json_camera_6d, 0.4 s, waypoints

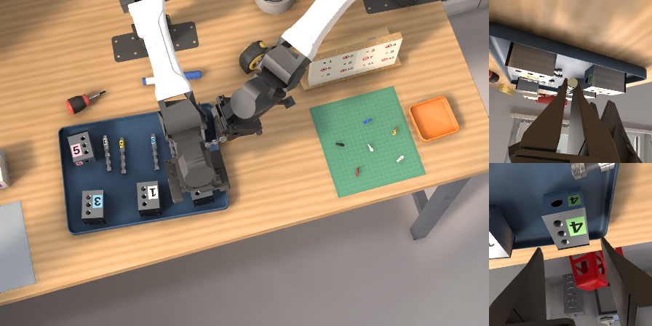R -98 32 1683, 11 63 77, 97 -24 6, 66. L -29 -59 1721, -62 48 62, 35 88 -32, 9. Camera 1671, -3 -33 -94
{"right": {"position": [-0.098, 0.032, 1.683], "rotation": [-0.223, -0.741, 0.633, 0.968, -0.245, 0.055], "gripper": 0.066}, "left": {"position": [-0.029, -0.059, 1.721], "rotation": [0.699, -0.015, 0.715, 0.350, 0.879, -0.324], "gripper": 0.009}}

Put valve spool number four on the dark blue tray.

{"right": {"position": [-0.098, 0.028, 1.678], "rotation": [-0.225, -0.744, 0.629, 0.968, -0.245, 0.056], "gripper": 0.066}, "left": {"position": [-0.029, -0.059, 1.721], "rotation": [0.698, -0.016, 0.716, 0.352, 0.879, -0.323], "gripper": 0.000}}
